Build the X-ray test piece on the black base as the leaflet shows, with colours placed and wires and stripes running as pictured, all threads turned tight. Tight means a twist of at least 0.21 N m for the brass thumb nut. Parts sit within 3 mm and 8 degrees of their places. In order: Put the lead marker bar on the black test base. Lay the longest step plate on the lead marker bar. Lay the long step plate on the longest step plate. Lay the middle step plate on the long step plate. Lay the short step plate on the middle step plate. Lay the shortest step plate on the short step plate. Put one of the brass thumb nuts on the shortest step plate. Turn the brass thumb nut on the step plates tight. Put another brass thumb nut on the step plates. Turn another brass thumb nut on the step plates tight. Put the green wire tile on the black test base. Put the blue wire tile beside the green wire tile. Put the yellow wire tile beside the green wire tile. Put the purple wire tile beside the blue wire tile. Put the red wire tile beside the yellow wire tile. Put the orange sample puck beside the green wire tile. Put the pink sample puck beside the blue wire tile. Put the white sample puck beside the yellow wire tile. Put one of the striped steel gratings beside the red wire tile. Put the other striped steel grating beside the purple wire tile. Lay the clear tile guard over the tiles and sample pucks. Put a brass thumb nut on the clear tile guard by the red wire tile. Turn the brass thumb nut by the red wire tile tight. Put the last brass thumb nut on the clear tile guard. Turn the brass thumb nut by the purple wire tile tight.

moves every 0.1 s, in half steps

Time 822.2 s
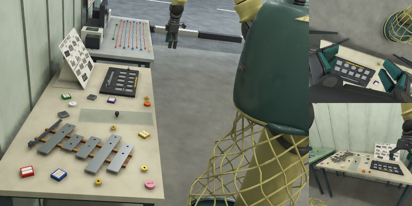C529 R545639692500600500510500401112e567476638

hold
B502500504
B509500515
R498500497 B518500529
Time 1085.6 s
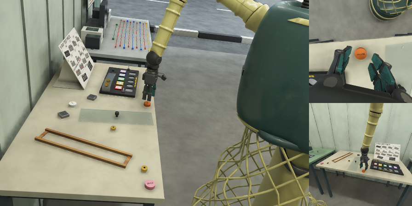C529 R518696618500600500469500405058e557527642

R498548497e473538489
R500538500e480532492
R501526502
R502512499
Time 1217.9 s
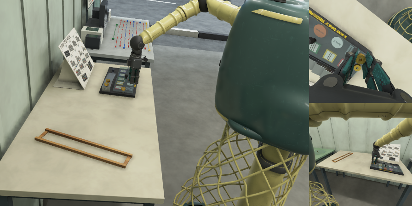C529 R492686649500600500533500405023e586567692

R485500605502498499500e525506512
R484498608e521506510
R483498606501498502500e521510510
R485498605501496502500e515512507
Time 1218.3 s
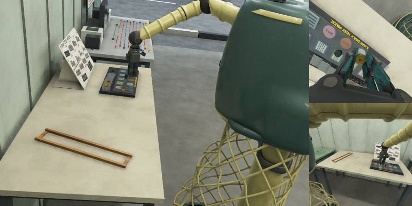C529 R488686673500600500534500406023e591569694

R486498607e508510504
R486500607503498501500e504512502
R483498606e501516502
R483500606503498501500e494520499
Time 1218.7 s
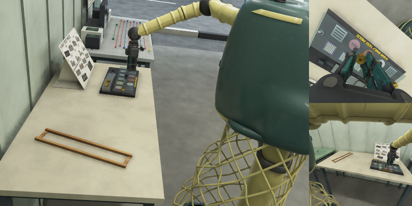C529 R485686696500600500536500407023e592572695

R482498605501498502500e491516497
R485500602500496500500e483524492
R485496602e477528491
R486500592503498501500
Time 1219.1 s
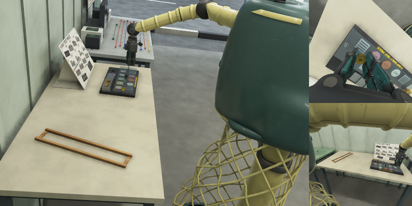C529 R482686716501600499538499407023e588577694

R487504580
R490508556
R492514534
R496516515
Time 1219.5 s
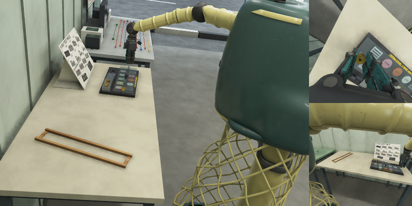C529 R480688730500600500538500408023e583582691

R499516506
R500508500
hold
hold
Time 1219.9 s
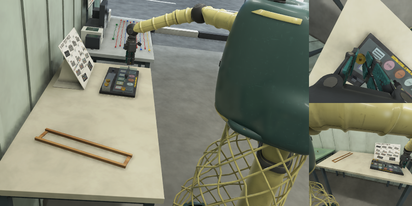C529 R480690731500600500538500408023e582584690

R501498497500498500500
hold
R499498498
hold
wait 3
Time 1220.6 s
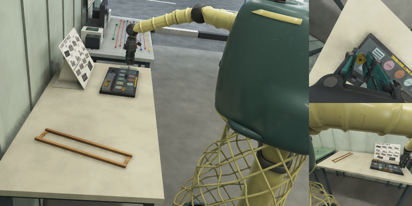C529 R480690731500600500539500408023e582584690

hold
hold
R499498496
hold
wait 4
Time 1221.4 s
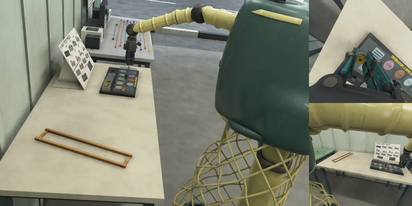C529 R479690730500600500539500408023e582583690

hold
R499500498
R499504498
R498508497
R498510497
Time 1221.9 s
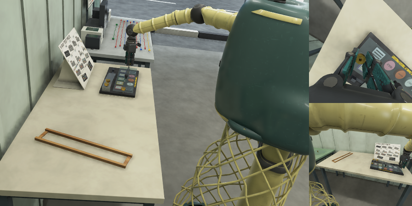C529 R479692730500600500539500408023e581584690

R498510497
R499508498
R501508497
R501510497
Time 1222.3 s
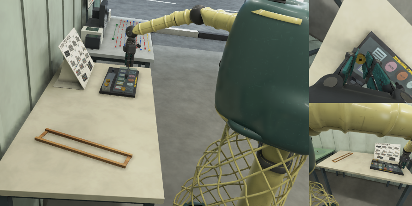C529 R479694730500600500539500408023e580586689

R500510500
R500510500
R499510498e503512498
R501508497
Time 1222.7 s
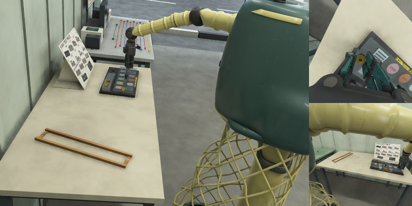C529 R479696730500600500539500408023e580588689

R501498497
hold
hold
hold
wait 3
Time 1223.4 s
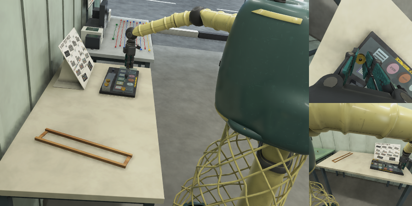C529 R479696730500600500539500408023e580588689

R499498498500508500500
R499500498500522500500
R499500498501536502500
R499500498501548502500
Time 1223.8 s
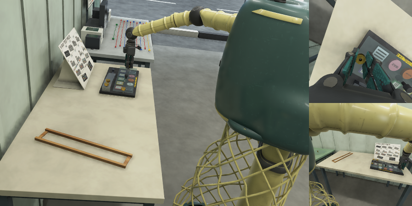C529 R479696730500600500529500404023e580587688

R499500498500558500500
R499500498500566500500
R499500498500568500500
R499500498500568500500
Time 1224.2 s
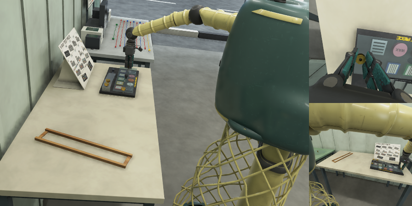C529 R479697730500600500478500403023e578586688

R499500498503570501500
R499500498502570499500
R499500498500570500500
R499500498500570500500
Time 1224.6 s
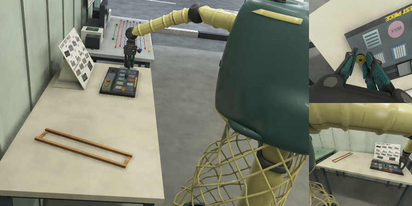C529 R479697730500600500432500427023e577583687

R499500498500570500500
R501498497501570502500
R501498497503570501500
R499498498500570500500
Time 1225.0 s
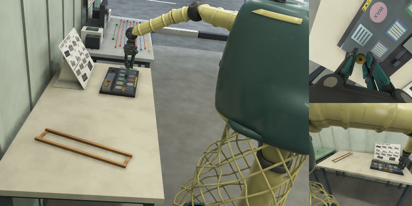C529 R479697730500600501404500472023e575580686

R499498498500570500500
R499498498500570500500
R499498498500570500500
R499498498500570500500
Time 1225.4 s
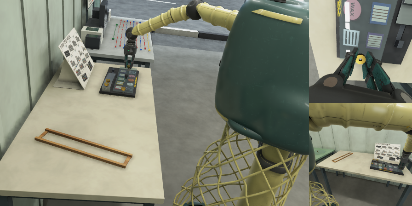C529 R479697730500600500403500524023e573578685

R499498498501570502500
R499498498501568502500
R499498498500568500500
R499498498500570500500
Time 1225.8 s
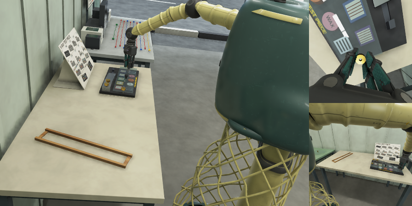C529 R479697730500600500423500564023e570576684

R499498498501570502500
R499498498503570501500
R499498498502570499500
R499498498500568500500
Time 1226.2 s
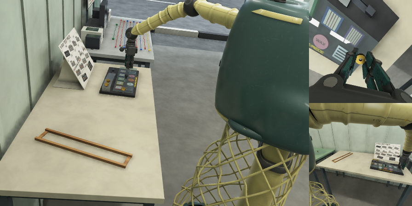C529 R479697730500600500473500596023e567573682

R499498498501562502500
R499498498503546501500
R499498498500522500500
R499498498500506500500
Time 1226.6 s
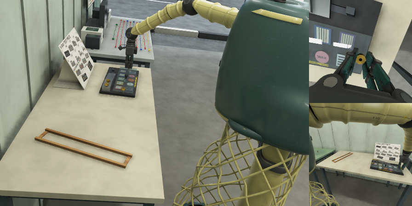C529 R479697730500600500506500600023e566572680

hold
hold
R499498498500492500516
R499498498500478500500e511504505
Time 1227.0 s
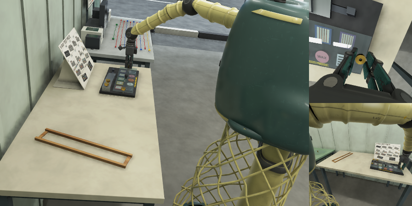C529 R479697730500600500502500600037e565572680

R501500497500454500500
R502500499500420500500
R499498498500398500500e515512511
R502498499500392500500
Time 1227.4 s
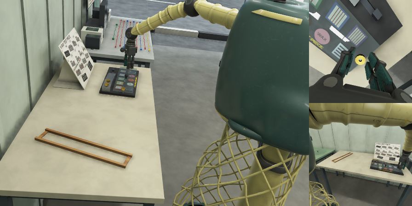C529 R479697730500600500444500583039e568574682

R502500499500392500500
R501500497500392500500
R499500498499392498500
R500498500499394498500
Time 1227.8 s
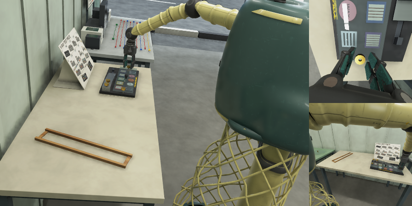C529 R479697730501600500401501516039e570576684

R502498499500396500500e521518512
R500498500500396500500
R502500499500398500500
R499500498500398500500e512512507
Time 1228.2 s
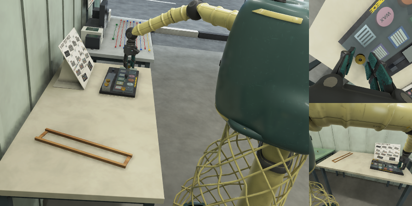C529 R479697730500600500413500450039e573579685

R499498498500396500500
R501500497500396500500
R501498497500396500500e512512507
R501500497499396498500
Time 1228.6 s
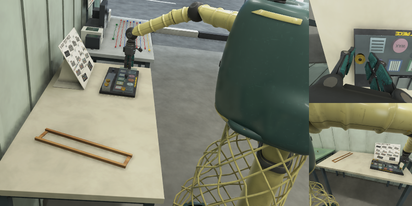C529 R479697730500600500483500401039e576581687

R500500500499398498500
R499498498500398500500e505510504
R501498497500396500500
R502498499500396500500
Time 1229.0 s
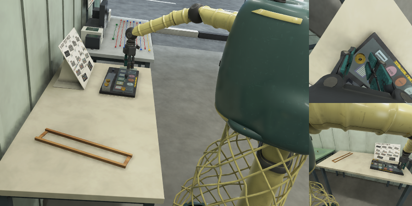C529 R479697730500600500549500413039e577584687

R500500500500396500500e512512504
R500500500500396500500
R499500498500396500500
R499498498500398500500e504508502
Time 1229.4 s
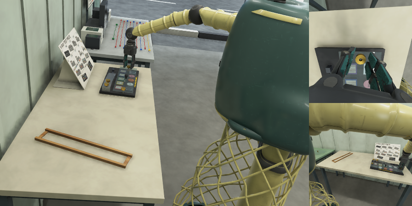C529 R479697730500600501598500482039e579586688

R501498497499398498500
R501498497499396498500e506510501
R499498498500396500500
R500500500500410500500
